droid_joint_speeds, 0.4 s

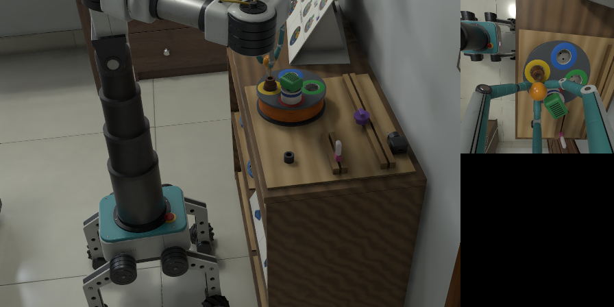R joints 85 43 -88 114 -98 92 -81, 426 -116 171, 6 -6 -100, 88 -47 8, 29, tips 0 -18 199, 18 11 199, -20 12 199. Torso joints 446. Base. Camera 113 -1674 1174, 9 76 -64, 99 -16 -5

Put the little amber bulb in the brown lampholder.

[0.00, -0.02, 0.00, 0.00, -0.01, 0.00, 0.00, 0.92, 0.000, 0.000, 0.000, 0.000, 0.000, 0.000, 0.000, 0.000, 0.000, 0.000, 0.000, 0.000, 0.000]
